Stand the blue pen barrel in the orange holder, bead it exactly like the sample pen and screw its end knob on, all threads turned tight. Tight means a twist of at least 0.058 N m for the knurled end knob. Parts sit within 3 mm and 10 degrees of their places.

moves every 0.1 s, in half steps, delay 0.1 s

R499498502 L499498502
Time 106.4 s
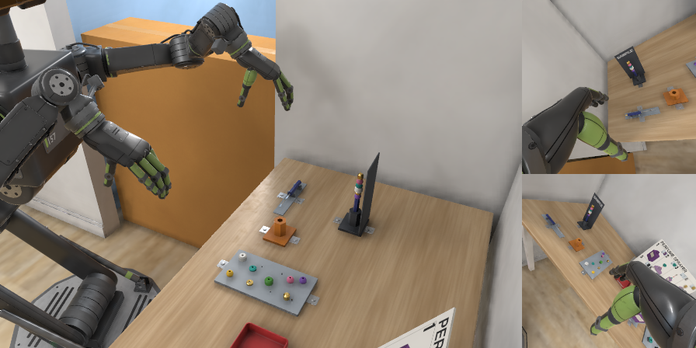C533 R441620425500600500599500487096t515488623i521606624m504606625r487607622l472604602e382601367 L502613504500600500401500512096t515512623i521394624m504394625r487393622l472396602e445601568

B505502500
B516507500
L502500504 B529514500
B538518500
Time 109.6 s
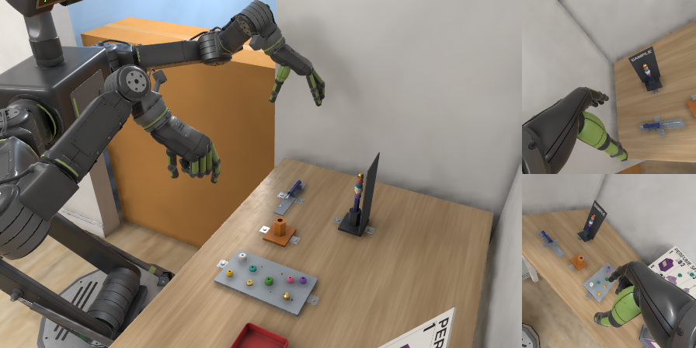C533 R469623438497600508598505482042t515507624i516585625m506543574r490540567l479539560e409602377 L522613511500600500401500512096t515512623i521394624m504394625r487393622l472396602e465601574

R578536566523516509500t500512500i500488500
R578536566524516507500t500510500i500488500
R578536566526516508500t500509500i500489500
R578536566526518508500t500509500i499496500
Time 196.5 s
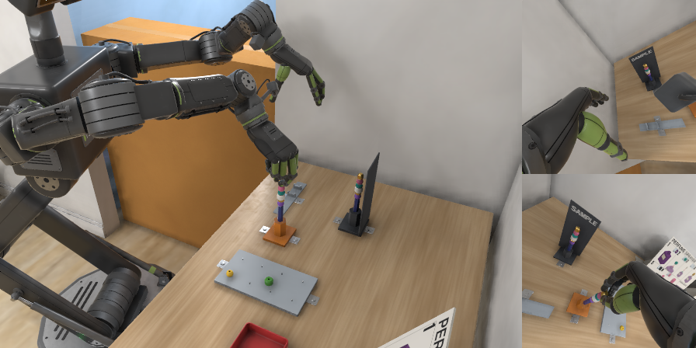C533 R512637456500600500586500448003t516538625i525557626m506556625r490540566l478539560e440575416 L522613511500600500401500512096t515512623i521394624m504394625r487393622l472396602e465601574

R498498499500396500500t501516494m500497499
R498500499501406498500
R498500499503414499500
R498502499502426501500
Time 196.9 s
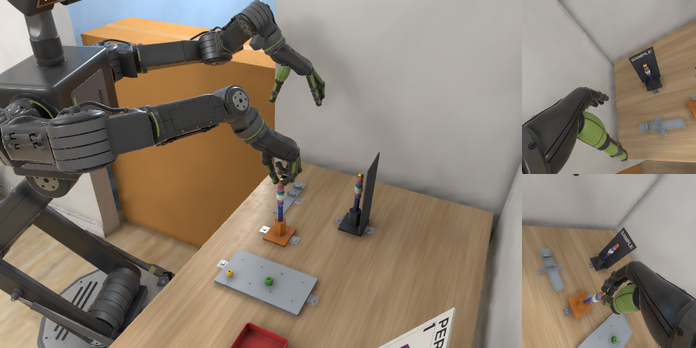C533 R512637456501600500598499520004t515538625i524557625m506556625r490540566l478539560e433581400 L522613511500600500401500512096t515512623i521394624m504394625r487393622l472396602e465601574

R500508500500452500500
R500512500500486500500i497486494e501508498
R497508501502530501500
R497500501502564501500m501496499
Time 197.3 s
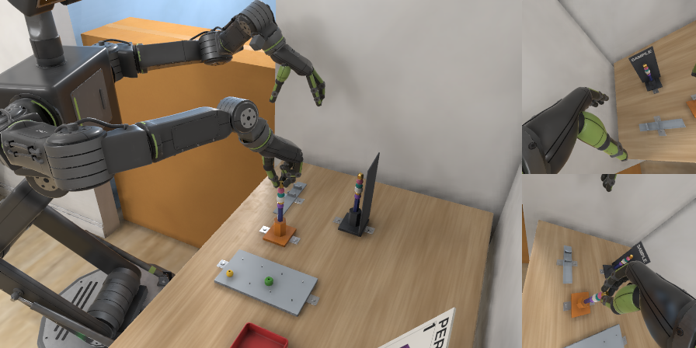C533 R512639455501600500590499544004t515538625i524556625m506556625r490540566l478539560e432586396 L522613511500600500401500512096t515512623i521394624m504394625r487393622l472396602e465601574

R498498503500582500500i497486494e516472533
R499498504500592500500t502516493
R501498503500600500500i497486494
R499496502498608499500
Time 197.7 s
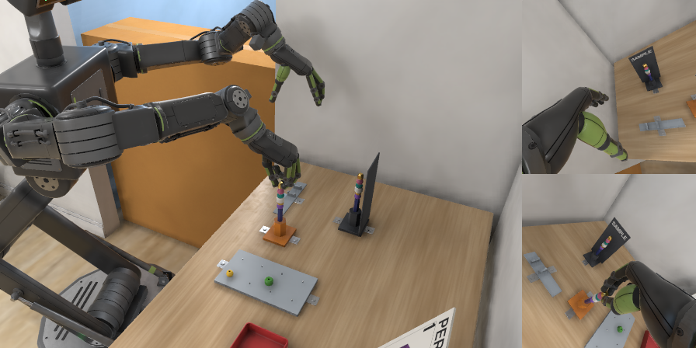C533 R512640456500600501599500483004t513537624i524556625m507557626r490540566l478539560e434580403 L522613511500600500401500512096t515512623i521394624m504394625r487393622l472396602e465601574

R499496502498614499500t504516494m499495498
R499498502500616500500i496487495
R498498503500616500500t506517494
R495498504499616502500i496489496
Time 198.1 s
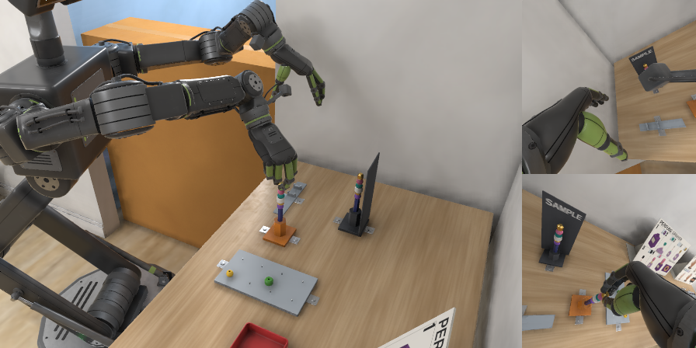C533 R512640456501600501554500416003t512537624i524554625m506557626r490540566l478539560e443577421 L522613511500600500401500512096t515512623i521394624m504394625r487393622l472396602e465601574

R494500505499610502500t507517495m500494498
R495500504500592500500t508517494m500494497
R496500502500576500500t508517494i497489495
R496500499500568500500t508517494m500493497e511536583
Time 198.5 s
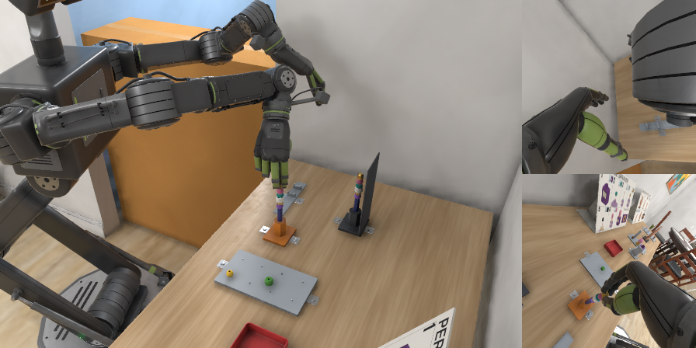C533 R512640456501600500482500402004t513537624i523555625m507557626r490540566l478539560e451584441 L522613511500600500401500512096t515512623i521394624m504394625r487393622l472396602e465601574

R496494499500548500500t508518494i497489495e503520573
R497488501500522500500
R497486498500486500500m499494497
R495492497500456500500
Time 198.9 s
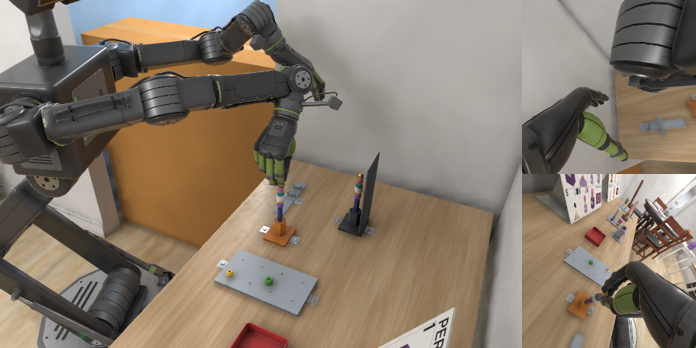C533 R512639457500600500456499410004t517537625i523557626m507555625r490540566l478539560e452589454 L522613512500600500401500512096t515512623i521394624m504394625r487393622l472396602e465601574

R493494495500440500500e490462433
R497496498500428500500t502518493
R499496497500410500500t500518493m500497499
R499494497500396500500t499518493i498485494m500498499
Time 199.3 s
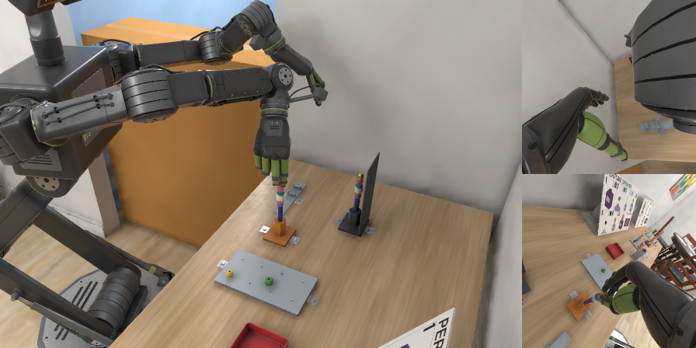C533 R512638456500600499503499400003t520537625i522558626m506553624r490540566l478539560e449580441 L522613511500600500401500512096t515512623i521394624m504394625r487393622l472396602e465601574

R498496496502388501500
R498496496502386501500t498518493i498484493m500499499
R497496498500386500500t497518493m501499499
R497496498500388500500
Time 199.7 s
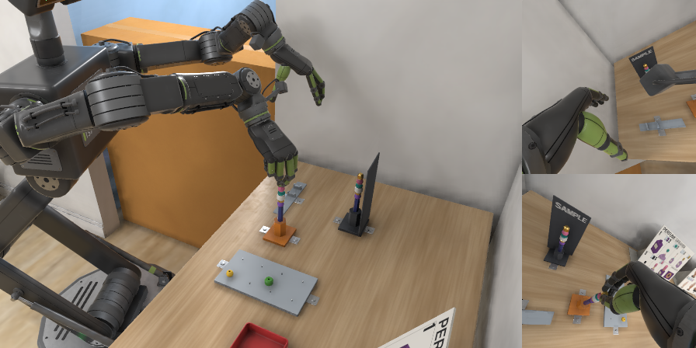C533 R512638456500600500576500435003t518538624i522558626m506554625r490540566l478539560e442574421 L522613511500600500401500512096t515512623i521394624m504394625r487393622l472396602e465601574

R497496498500394500500t497518493i498483493m501499500
R498498499500398500500
R498500499502408501500e476534447
R498500499503416499500t499517494i497483493
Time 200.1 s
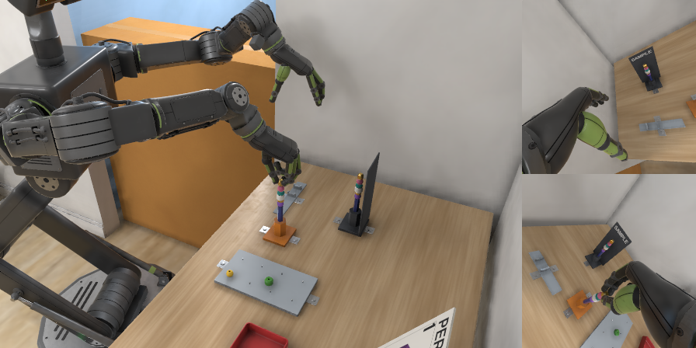C533 R512637456500600499600500508004t514538624i524557626m507557626r490540566l478539560e433578402 L522613511500600500401500512096t515512623i521394624m504394625r487393622l472396602e465601574

R500502500503432499500t501517494
R500502500501464498500t503517494m500495498
R497500501500488500500m499494497
Rt504503499i500502500
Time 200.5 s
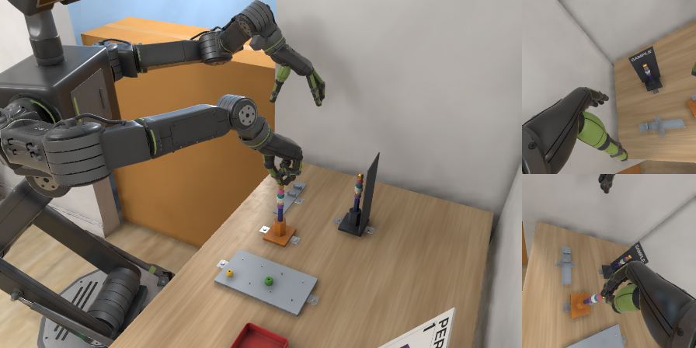C533 R512638455501600500589499545000t511545622i522546622m507558626r490540566l478539560e431584397 L522613511500600500401500512096t515512623i521394624m504394625r487393622l472396602e465601574

Rt504495502i501507503m499494497
Rt504493502i501509503
Ri501507503m500495498
R500504500t502495501m500501500
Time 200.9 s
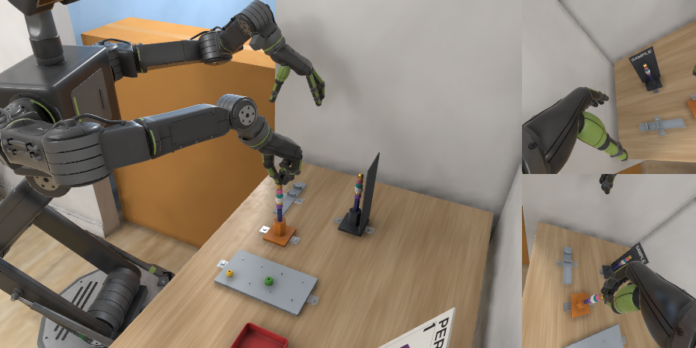C533 R512637456501600500589499546000t514541623i523553624m506553624r490540566l478539560e431585397 L522613511500600500401500512096t515512623i521394624m504394625r487393622l472396602e465601574

R499508502500496500500t502495502
R497512501499506502500m500503501
R497512501501538503500
R497514501501568503500t501495502m500501501
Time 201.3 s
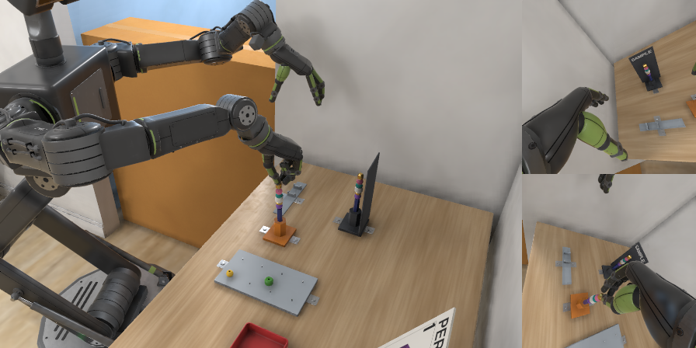C533 R512638455501600501591499542000t515540624i524555625m506555625r490540566l478539560e431585397 L522613511500600500401500512096t515512623i521394624m504394625r487393622l472396602e465601574

R499514502499586502500t501494502
R499514502499594502500t501493502
R499514502499602502500
R499514502500610500500t502493502
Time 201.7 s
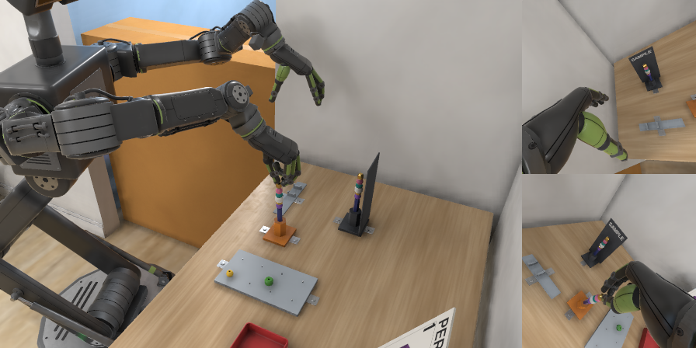C533 R512638456500600501598500480001t514540624i524555625m506556625r490540566l478539560e434577404 L522613511500600500401500512096t515512623i521394624m504394625r487393622l472396602e465601574

R499514502498614499500
R498514503497616501500t502493501
R495514504499616502500
R495516504499616502500
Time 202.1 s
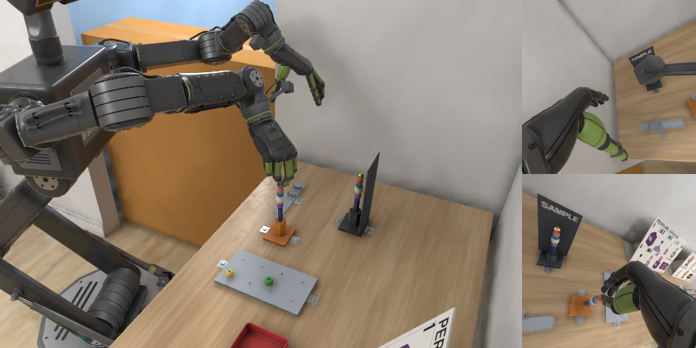C533 R512638456501600501551501414003t514538624i524555625m506556625r490540566l478539560e443575423 L522613511500600500401500512096t515512623i521394624m504394625r487393622l472396602e465601574

R495514504497608501500
R497514505497590501500t503494502
R498514503498574499500e521558572
R496514499499566502500e511552576
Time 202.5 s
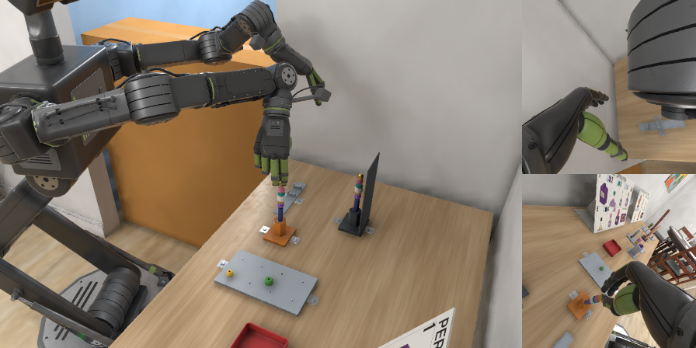C533 R512638457501600500481500402003t515538624i524555625m506556625r490540566l478539560e450583443 L522613512500600500401500512096t515512623i521394624m504394625r487393622l472396602e465601574

R497508498499546502500e503528570
R497502501500520500500e499504543
R498502499500486500500t502494502
R497502498500456500500e497472444
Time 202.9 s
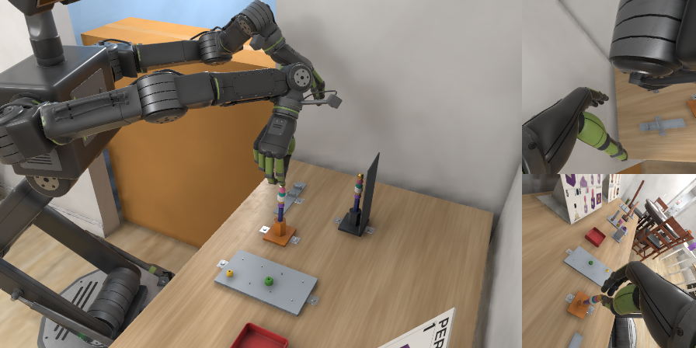C533 R512638457500600500457500410003t516537624i524555625m506556625r490540566l478539560e451587455 L522613512500600500401500512096t515512623i521394624m504394625r487393622l472396602e465601574

R496502499500440500500t501495502
R497500501500430500500
R499496497500412500500t499502500e479462420
R499494497500394500500t498505499
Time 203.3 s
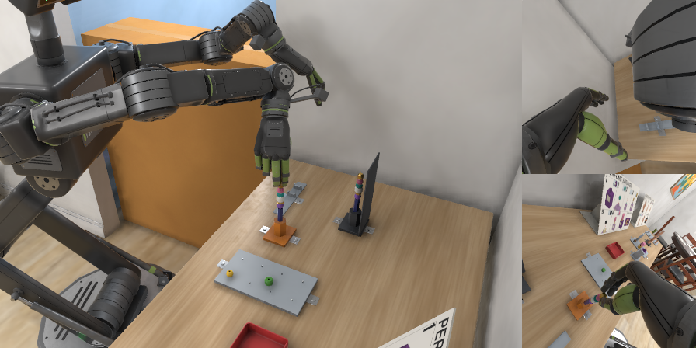C533 R512638456500600500502500400009t517532626i524555625m506556625r490540566l478539560e449580442 L522613511500600500401500512096t515512623i521394624m504394625r487393622l472396602e465601574

R498494496500388500500
R497496498500386500500t499503499
R497496498502386501500
R497498498502390501500
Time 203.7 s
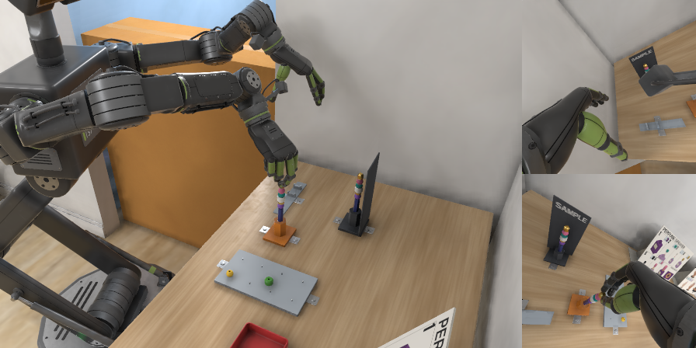C533 R512638456500600500576500435004t515537625i524555625m506556625r490540566l478539560e442573421 L522613511500600500401500512096t515512623i521394624m504394625r487393622l472396602e465601574

R498498499501392498500
R498500499501398498500
R497500498502408501500
R498500499502416501500
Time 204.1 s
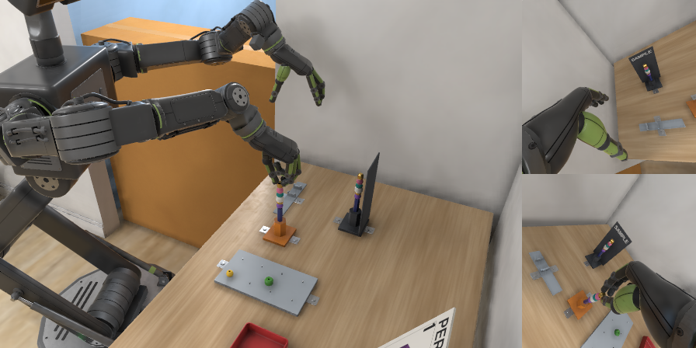C533 R512638456500600500600500507003t515537625i524555625m506556625r490540566l478539560e434578402 L522613511500600500401500512096t515512623i521394624m504394625r487393622l472396602e465601574

R500502500501430498500
R500508500501458498500
R497510501502494501500
R497508501502538501500
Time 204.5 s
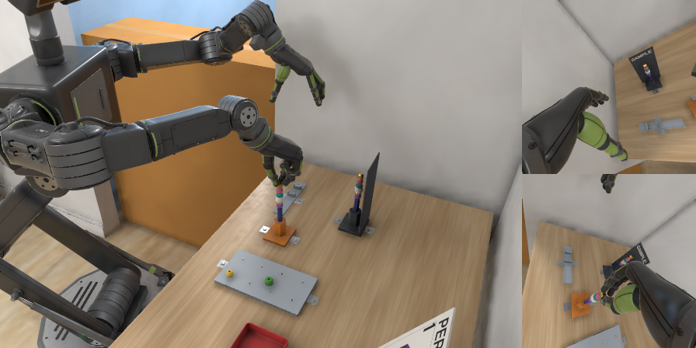C533 R512638456501600500588499547004t515537625i524555625m506556625r490540566l478539560e432586397 L522613511500600500401500512096t515512623i521394624m504394625r487393622l472396602e465601574

R498508499499568502500t500501499i500501500
R500506500499586502500
R499506502499596502500
R499506502500604500500t502501500
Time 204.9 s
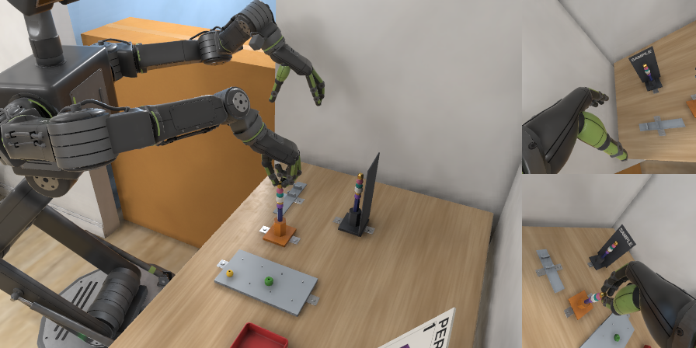C533 R512639456500600501600500499004t514537624i524556625m506556625r490540566l478539560e433580401 L522613511500600500401500512096t515512623i521394624m504394625r487393622l472396602e465601574

R500504500500612500500
R500504500497616501500
R499506502497618501500
R497506501497618501500
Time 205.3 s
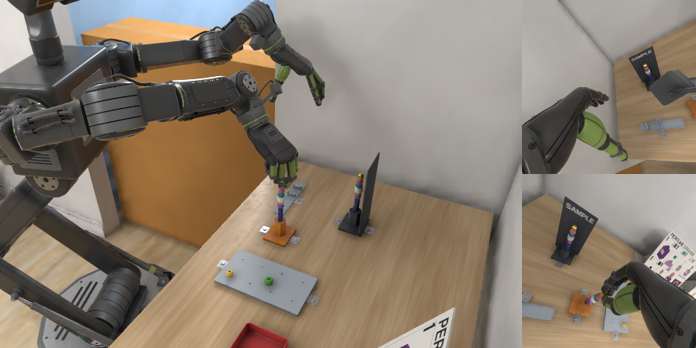C533 R512639456500600501568501427004t514537624i524556625m506556625r490540566l478539560e441576417 L522613511500600500401500512096t515512623i521394624m504394625r487393622l472396602e465601574

R496506502497618501500t503501500
R496506502497608501500
R496506502498590499500
R494506501498578499500t503502500i499499501
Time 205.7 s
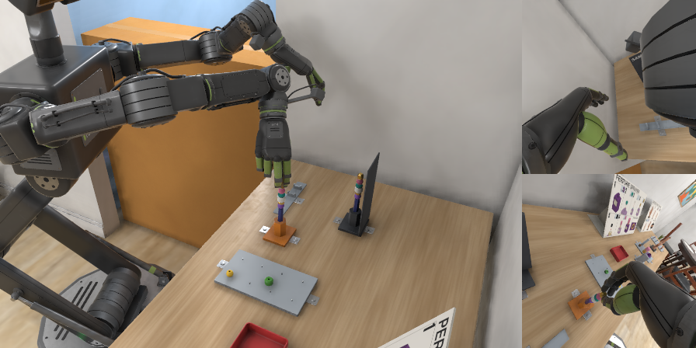C533 R512639457500600500495500400004t514537624i524556625m506556625r490540566l478539560e450582438 L522613511500600500401500512096t515512623i521394624m504394625r487393622l472396602e465601574

R494506498499568502500e511544583
R494500498499548502500e502524574
R497494501498520499500
R497494501498482499500i500499499
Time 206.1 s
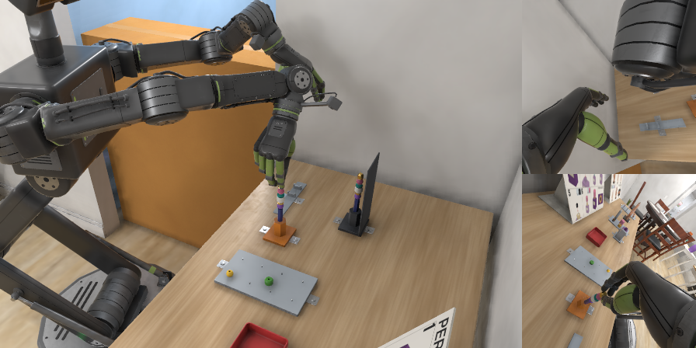C533 R512639457500600500456500410004t515537625i524558627m506556625r490540566l478539560e452588454 L522613511500600500401500512096t515512623i521394624m504394625r487393622l472396602e465601574

R495496497500454500500e495468441
R493494495500442500500i500498499
R497494498500430500500i500496499
R498496499500410500500t500501500i500496499
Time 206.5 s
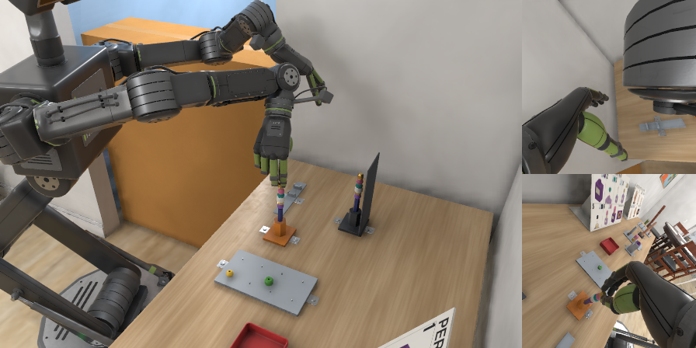C533 R512638456500600500488500401003t517538624i524557626m506556625r490540566l478539560e450582445 L522613511500600500401500512096t515512623i521394624m504394625r487393622l472396602e465601574

R499496497500394500500t499501500i500497499
R498496496502388501500t498500500i500500499
R496498495502386501500t498499500i500501500
R497498498500386500500
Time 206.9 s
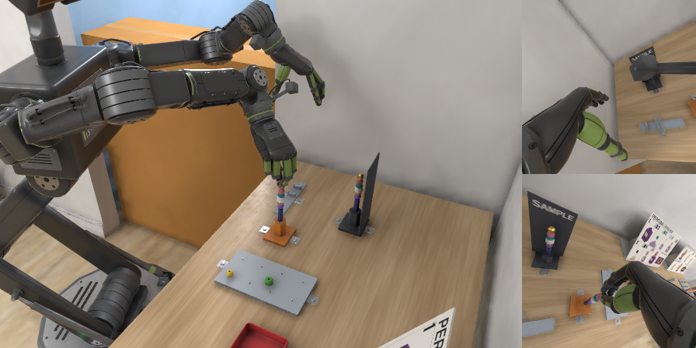C533 R512638456500600500562500422001t516539624i524554625m506556625r490540566l478539560e444573426 L522613511500600500401500512096t515512623i521394624m504394625r487393622l472396602e465601574

R496498499500390500500
R497498501500394500500
R498500499502398501500
R498500499502408501500
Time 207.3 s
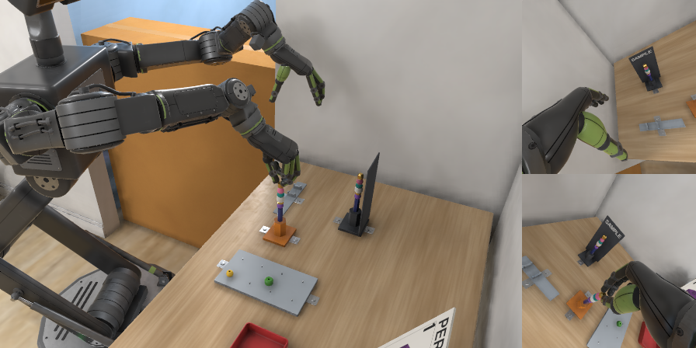C533 R512638456500600500600500492003t515538625i524555625m506556625r490540566l478539560e435576406 L522613511500600500401500512096t515512623i521394624m504394625r487393622l472396602e465601574

R498502496503416499500
R498504499501434498500
R498508499501462498500
R499510502502498501500e503502502
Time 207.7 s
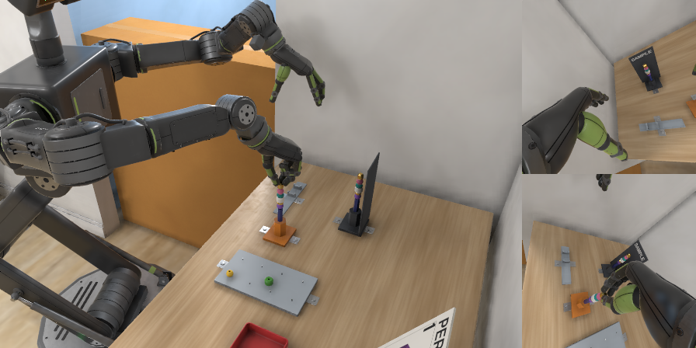C533 R512638456501600500589499545003t515538625i524555625m506556625r490540566l478539560e432584397 L522613511500600500401500512096t515512623i521394624m504394625r487393622l472396602e465601574

R497508501501542503500
R497506501499572502500
R499506502499588502500i500501500e520474538
R500506500499596502500
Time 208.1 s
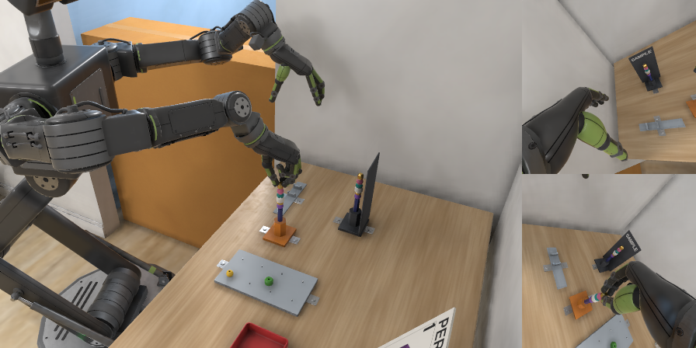C533 R512639456500600501599499514003t514538625i524555625m506556625r490540566l478539560e432580399 L522613511500600500401500512096t515512623i521394624m504394625r487393622l472396602e465601574

R500506500500604500500
R500506500500612500500t501500500m500499500
R499504502498616499500i500501501
R496506502497618501500e547502612
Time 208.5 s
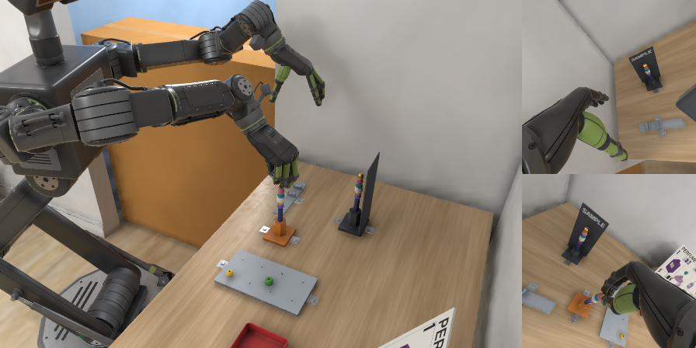C533 R512639456500600502581501441003t514537625i524555625m506556625r490540566l478539560e439576412 L522613511500600500401500512096t515512623i521394624m504394625r487393622l472396602e465601574

R496506502497618501500
R496506502497618501500
R496506502497608501500t501502499
R495504504498588499500
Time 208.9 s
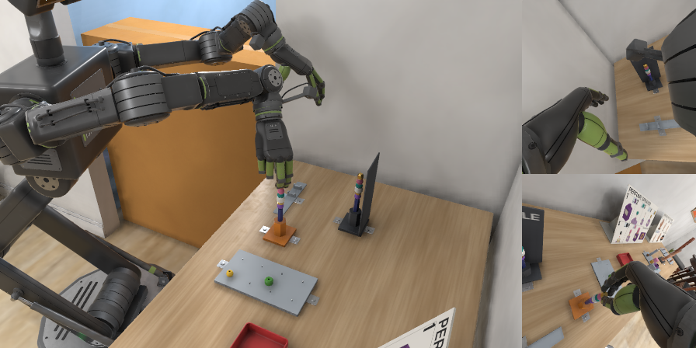C533 R512639456500600500509500400005t515536625i524557626m506556626r490540566l478539560e448579434 L522613511500600500401500512096t515512623i521394624m504394625r487393622l472396602e465601574

R494504501500576500500m500499499
R494504498500564500500i499498499
R496504499498538499500t502503500
hold
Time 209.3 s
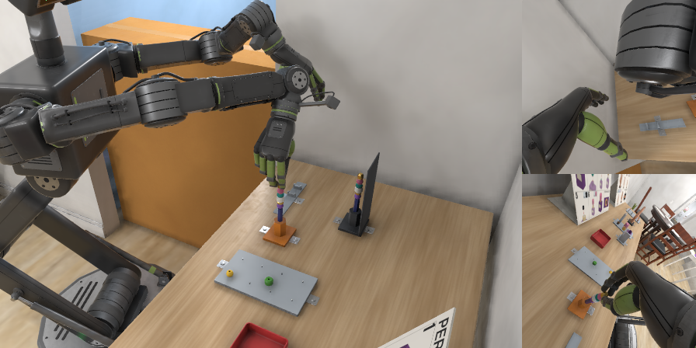C533 R512640457500600500460501408005t515536624i524557626m506556625r490540566l478539560e452588450 L522613511500600500401500512096t515512623i521394624m504394625r487393622l472396602e465601574

Rt501503499i500497499
Rt500507497i499495498m500498499r500500499l501500499
R494502498499502502500r500500497l501500497e499500512
R494496498499508502500t500508498e499498523
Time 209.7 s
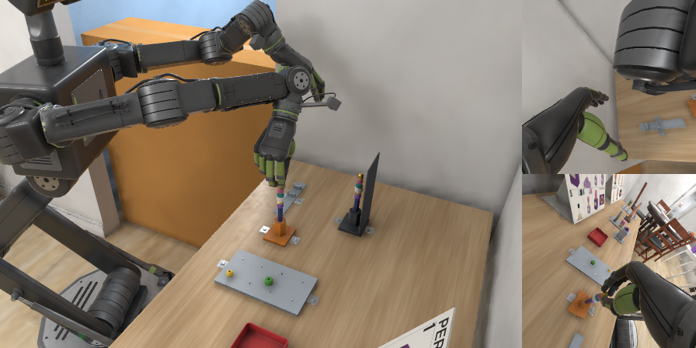C533 R512640457500600500458500409005t515536624i524557626m506556624r490540565l479539559e452589452 L522613511500600500401500512096t515512623i521394624m504394625r487393622l472396602e465601574

R497488501500504500500t501511497i499494498m500496499r500500497e496494519
R498490499500478500500i499493498r500500497l500500498e495478479
R495494497498452499500m500495498l501500498e495466441
R495496497500440500500t501504499i500497499r500500497l500501498
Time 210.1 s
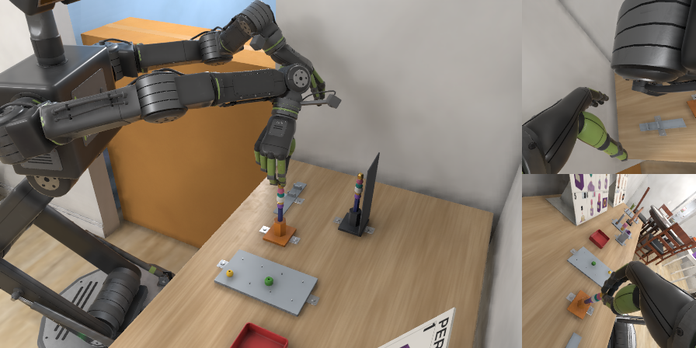C533 R512639457499600500467499406000t515541623i523554625m506555625r490540561l479540556e451586452 L522613512500600500401500512096t515512623i521394624m504394625r487393622l472396602e465601574

R497496498500428500500m500499499r500500497l500501498
R499496497500408500500i499499500r500501498l500500498
R498496496502392501500t500501500l500501498
R498498496502388501500t500499500i500501500m500501501l500501500
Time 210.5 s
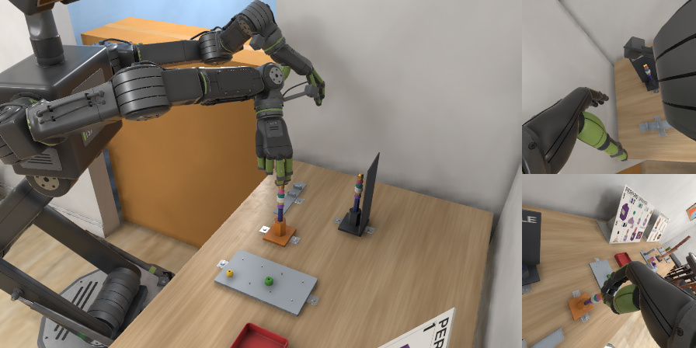C533 R512638456500600500527500404000t515543623i523553625m506553624r490541559l479540553e448577436 L522613511500600500401500512096t515512623i521394624m504394625r487393622l472396602e465601574

R497498498502388501500t500498501r499501501l500500501
R497498498500386500500m500501501r499500502l500499502
R497498498500388500500t500498500r500500503l500499502
R497498498500394500500t500499500l501499502
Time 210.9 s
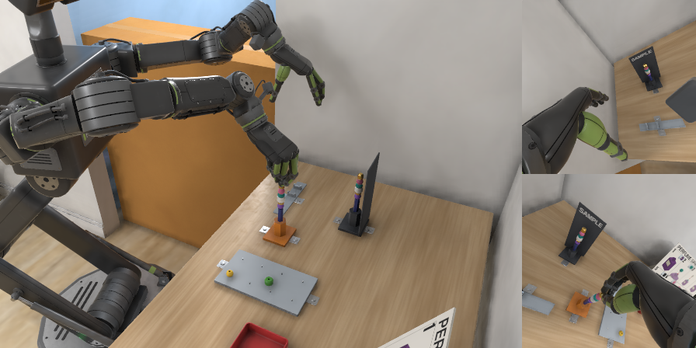C533 R512638456500600500590500456000t515541624i524554625m506554625r490541560l478540554e439573415 L522613511500600500401500512096t515512623i521394624m504394625r487393622l472396602e465601574

R497500498502400501500t500497501i500502501m500502501r500500502l500500502
R498500499503410499500r500500502l500500502
R498500499501426498500r500500502l500500502
R498502499501460498500r500500502
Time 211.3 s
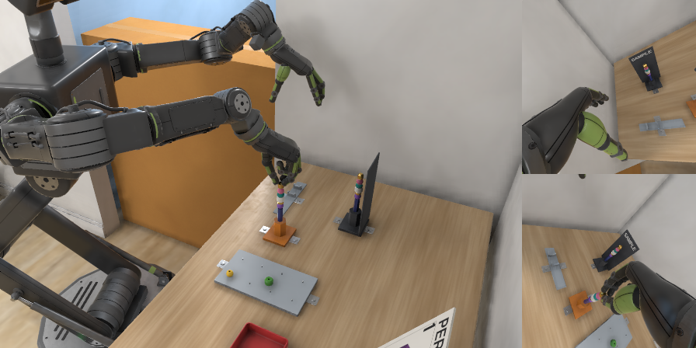C533 R512638456500600500597500525003t515538624i524556625m506556626r490541563l478540557e432580400 L522613511500600500401500512096t515512623i521394624m504394625r487393622l472396602e465601574

R500500500r500500502l500500502
Rr500500502
hold
R497498501500500500500r500499501l501499501
